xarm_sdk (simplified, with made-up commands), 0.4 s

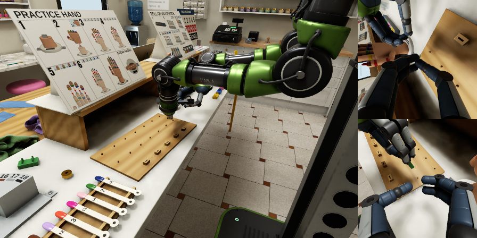R 471 -29 74, 47 62 -63, 83 -55 8, 16, tips 0 -17 129, 12 16 130, -12 16 130. L 489 38 81, 27 -77 -58, -20 54 -82, 0, tips 0 4 145, 12 -5 146, -12 -4 146. Base. Camera 171 727 433, 34 -82 -46, -92 -40 4
right.set_servo_cartesian([470.8, -29.3, 73.6, 172.3, -50.9, 62.5])
right.set_gripper_position(107)
right.move_thumb(0.0, -17.3, 129.4)
right.move_index(11.5, 15.6, 130.3)
right.move_middle(-11.5, 15.7, 130.3)
left.set_servo_cartesian([488.6, 38.3, 81.2, -125.4, -0.2, -160.6])
left.set_gripper_position(0)
left.move_thumb(0.0, 4.4, 145.0)
left.move_index(11.5, -5.3, 146.5)
left.move_middle(-11.5, -4.2, 145.7)
base.move(0.0, 0.0, 0.0)

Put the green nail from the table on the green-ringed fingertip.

right.set_servo_cartesian([471.9, -39.8, 90.8, 135.3, -46.0, 107.6])
right.set_gripper_position(108)
right.move_thumb(0.0, -17.5, 129.4)
right.move_index(11.5, 16.5, 130.2)
right.move_middle(-11.5, 15.8, 130.2)
left.set_servo_cartesian([480.1, 44.6, 81.5, -136.1, 8.9, -180.7])
left.move_thumb(0.0, -0.2, 142.9)
left.move_index(11.5, -0.1, 144.3)
left.move_middle(-11.5, -1.3, 144.3)
